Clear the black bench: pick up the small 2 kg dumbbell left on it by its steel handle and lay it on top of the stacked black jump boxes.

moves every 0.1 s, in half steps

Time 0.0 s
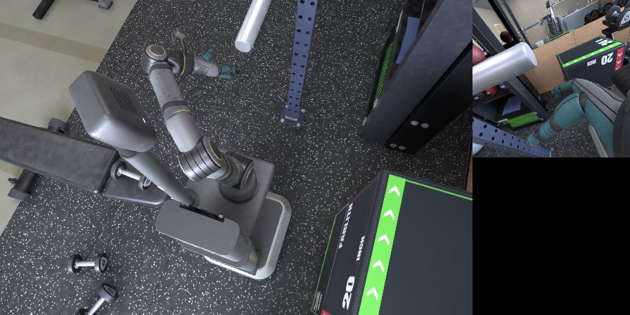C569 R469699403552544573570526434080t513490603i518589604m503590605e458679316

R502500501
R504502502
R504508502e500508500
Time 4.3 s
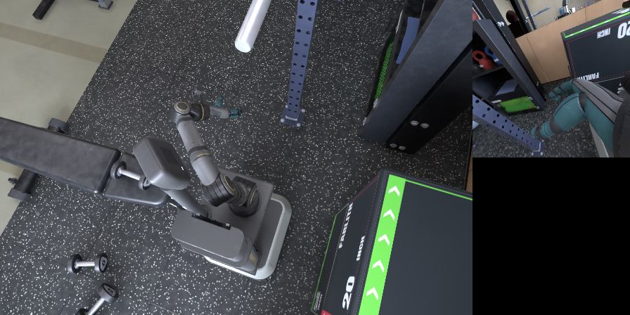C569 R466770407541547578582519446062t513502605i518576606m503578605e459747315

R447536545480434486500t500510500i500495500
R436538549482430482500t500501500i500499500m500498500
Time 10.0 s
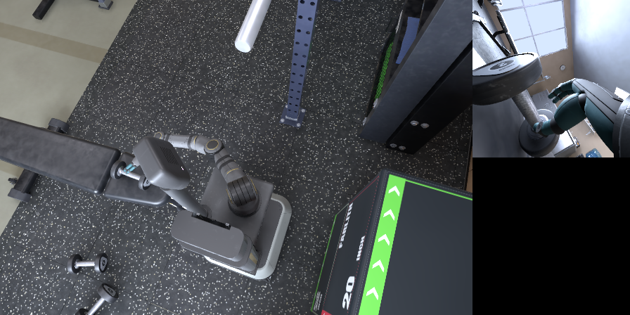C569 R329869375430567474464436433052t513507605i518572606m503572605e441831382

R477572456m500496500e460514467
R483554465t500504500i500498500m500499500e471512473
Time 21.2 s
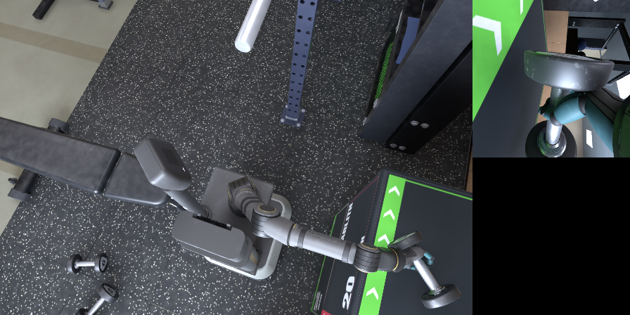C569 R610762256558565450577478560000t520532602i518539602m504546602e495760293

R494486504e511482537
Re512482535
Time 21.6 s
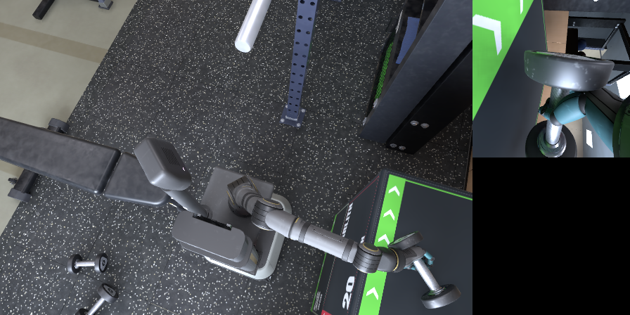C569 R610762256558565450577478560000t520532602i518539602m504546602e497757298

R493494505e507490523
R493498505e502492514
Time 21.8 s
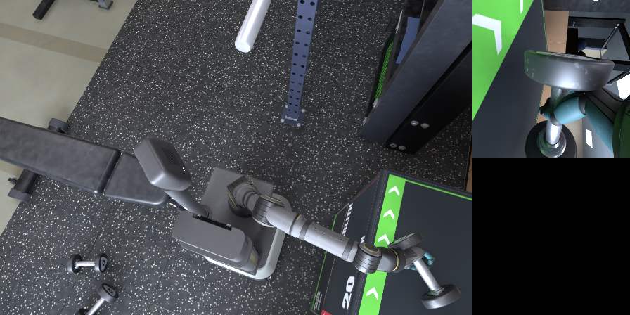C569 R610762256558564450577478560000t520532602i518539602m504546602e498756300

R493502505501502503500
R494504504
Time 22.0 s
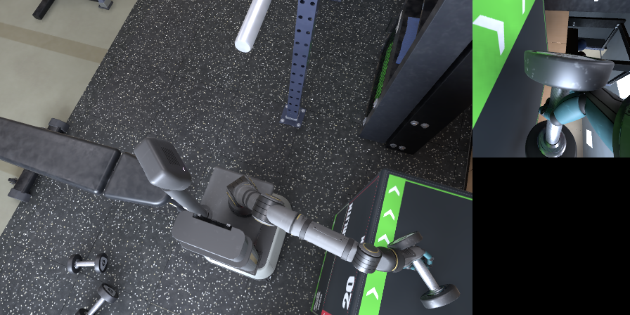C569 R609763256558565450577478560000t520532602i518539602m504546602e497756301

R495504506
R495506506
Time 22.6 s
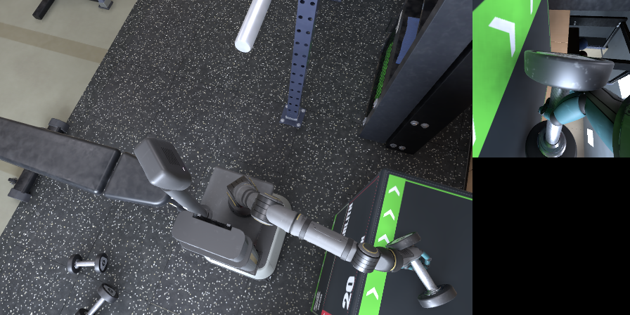C569 R609766256557565450578478559000t520532602i518539602m504546602e496755301

R496506505
R496506505
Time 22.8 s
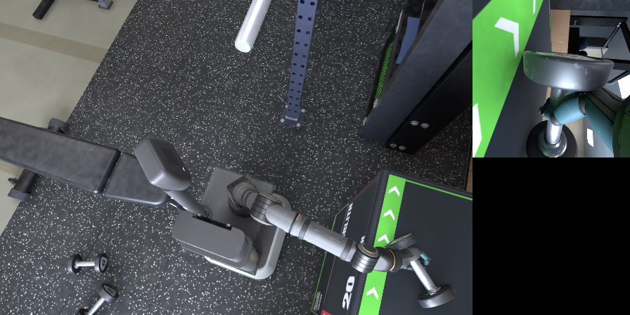C569 R609767256557565449578478559000t520532602i518539602m504546602e496755301

R496508505
R496508505
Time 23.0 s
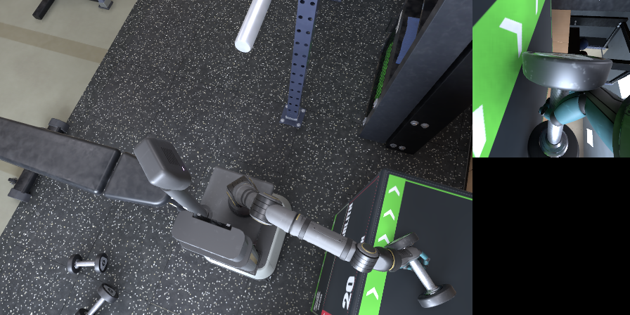C569 R609768256557565449578478559000t519532602i518540602m504546602e496755301

R496490505499500502500t499528486i498485492m500496499
hold
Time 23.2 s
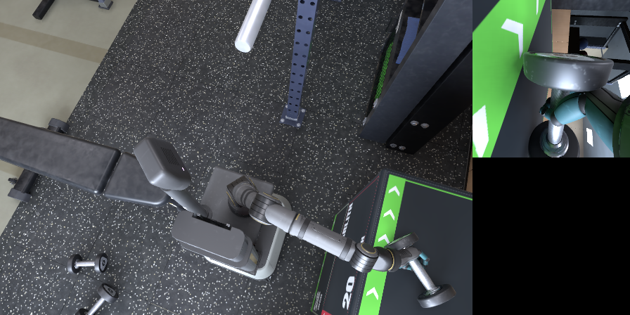C569 R609768256557565449578478559000t519533602i518540603m504545602e496755301

hold
R497488505500498500500
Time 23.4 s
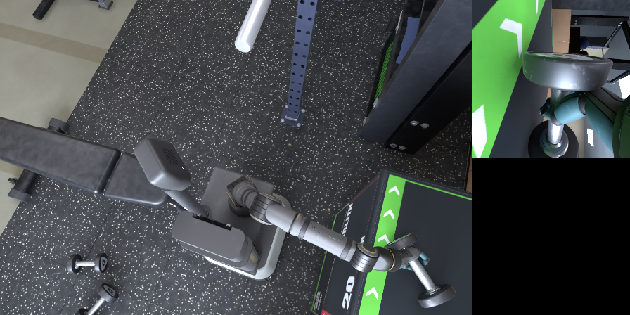C569 R609768256556565449578478559000t519533603i518540603m504545603e496755301

hold
hold
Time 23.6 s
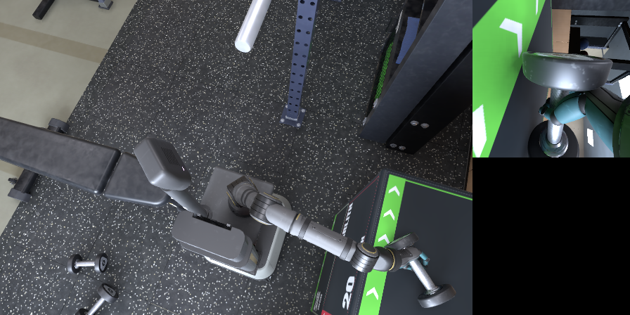C569 R609768256557565449578478559000t520533603i518540603m504545603e496755301

R499498502501498498500t499526487i498485492m500497498
Rt499512495i499493497m500499499
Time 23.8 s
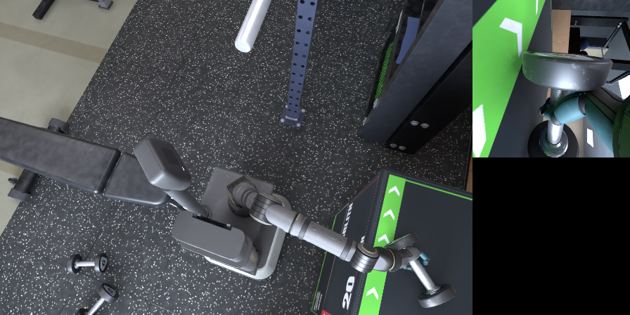C569 R609768256557565449578478559000t520532603i518540603m504545603e496755301

Rt500499500i500501500m500501500
Ri500501500
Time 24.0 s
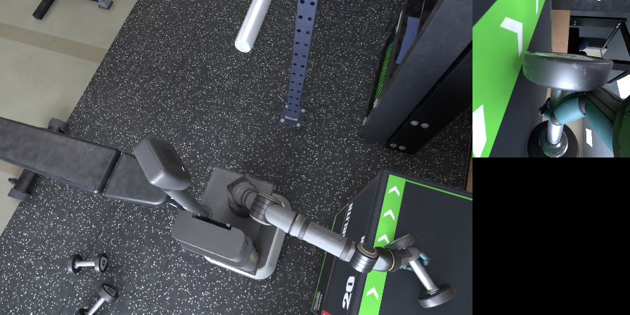C569 R609768256558564449577477559000t520531603i517541603m505545603e496755301

Rt500499500i500502500m500502500
Rt499499500i500502500m500503500
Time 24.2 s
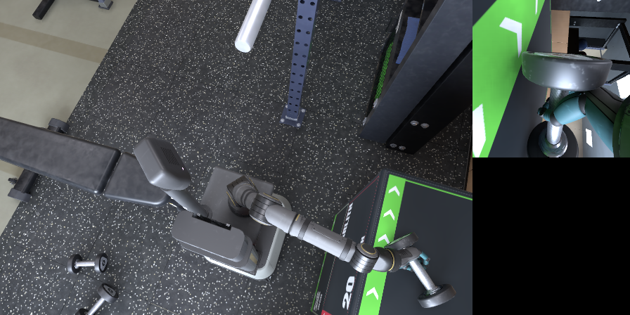C569 R609767256558564450577477559002t521530603i518542603m505547603e496755301

Rt499497500i500504500m500504500
Rt495489500i501516501m500512501
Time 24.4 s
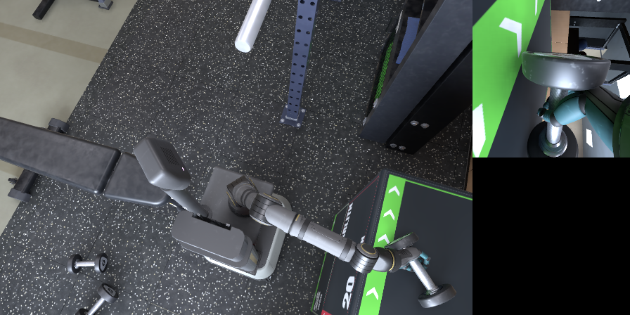C569 R609767256558564450577477559006t520528603i518544603m505549603e496755301

Rt493481501i500523501m499516502
Rt494487501i500521501
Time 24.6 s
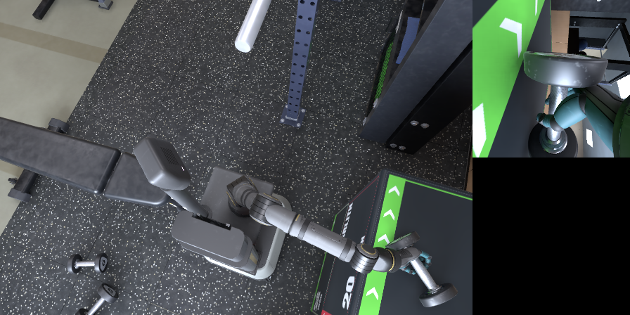C569 R609767256558565450577477559029t516517604i518559604m504560604e496755301

Rt496493501i500510501
Ri500502501
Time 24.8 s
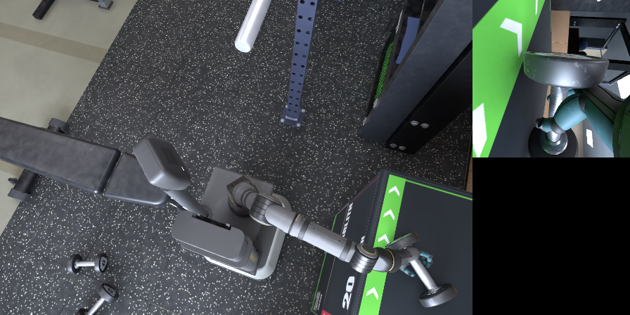C569 R609768256558565450577477559038t513514604i518566605m504564605e496755301

Rt499501500i500498500
R497492501t499496500i500504500m500506500
R493480497t500490500i500510500m500511500
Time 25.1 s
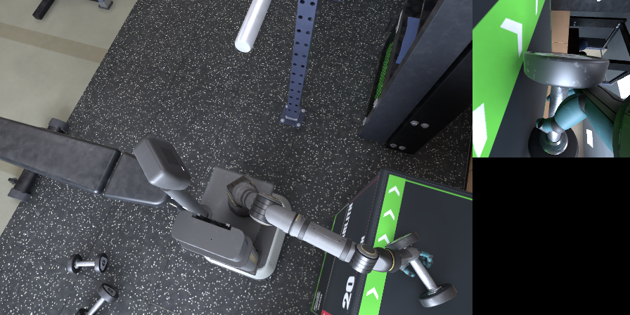C569 R609768256558565450577477559039t513514604i518565605m504565605e496755301

R486462491t500484500i500516500m500516500
R477442487t500482500i500517500m500518500
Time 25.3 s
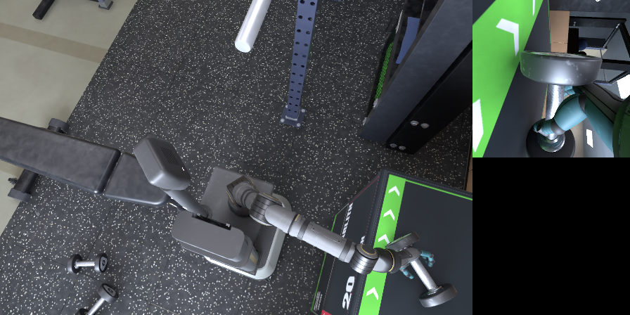C569 R608765255558565450577477559055t513506605i518574605m504574605e496755301

R467422486t500484498i500515499m500516500
R453406486t500490498
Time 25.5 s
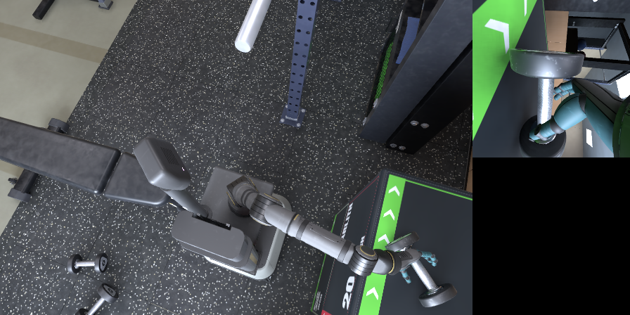C569 R606760254558565450577477559078t513494605i518585605m504585605e496755300

R441398494
R429398499
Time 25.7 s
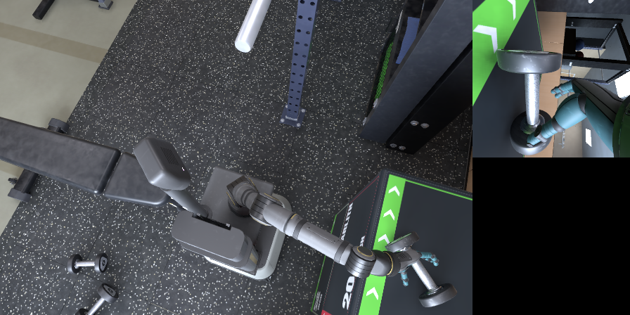C569 R602753253558565450577477560080t513490603i518589604m503589605e496755301

R429410504t501499500
R436428509t500499500
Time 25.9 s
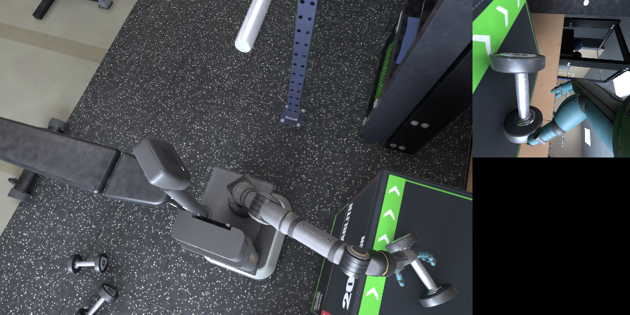C569 R596745253558565450577477560080t513490603i518589604m503590605e495754301

R456454508
R474474507
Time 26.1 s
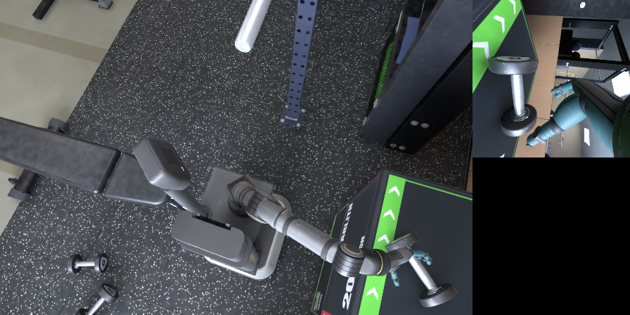C569 R592740254558564450577477559080t513489603i518589604m503590605e493753302

hold
hold
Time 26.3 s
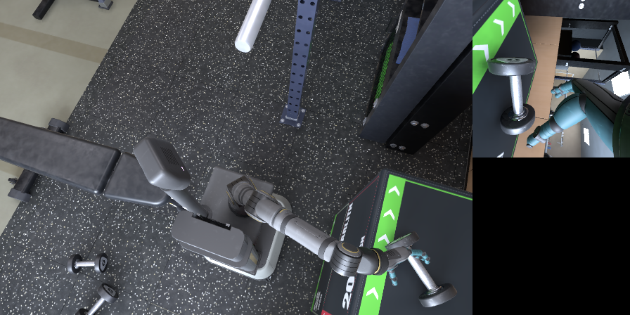C569 R591739254558565450577477559080t513489603i518589604m503590605e492753303

hold
hold
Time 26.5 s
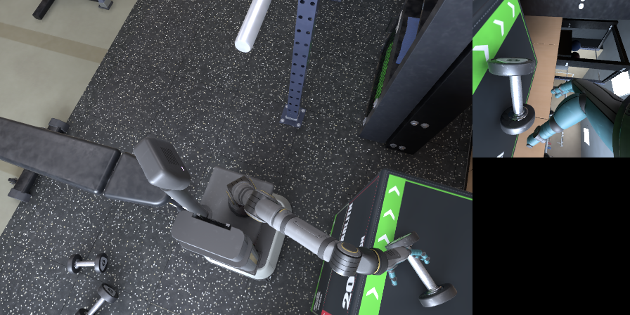C569 R591739254558565450577477559080t513489603i518589604m503590605e492753303

hold
hold
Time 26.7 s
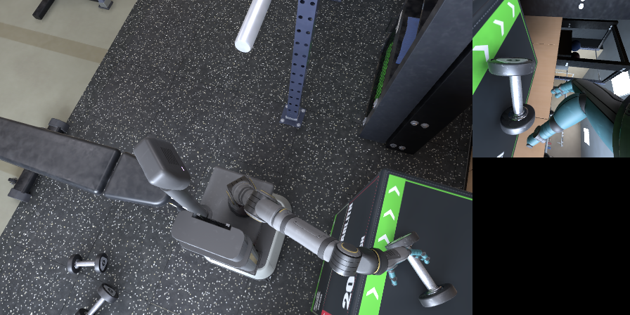C569 R591739254558565450577477559080t513489603i518589604m503590605e492753303

R501500503
hold
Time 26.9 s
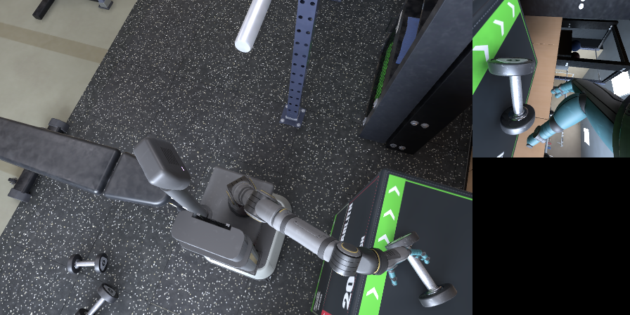C569 R591739254558565450577477559080t513489603i518589604m503590605e492753303

hold
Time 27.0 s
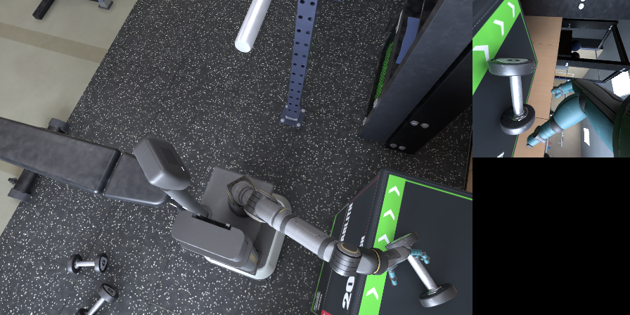C569 R591739254558565450577477559080t513489603i518589604m503590605e492753303

hold
hold
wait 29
done
